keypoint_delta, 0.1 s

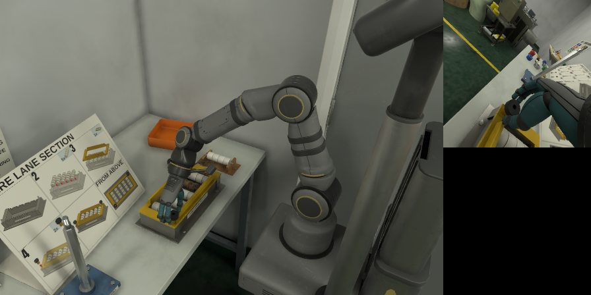R -114 731 701, 1 100 0, -53 1 -85, 36, tips 13 15 104, 20 63 106, 6 64 105. Base. Camera 1582, 2 58 82, 100 -3 0

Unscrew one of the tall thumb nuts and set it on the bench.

R502500501515499473481499524t500500500i500501500m500500500
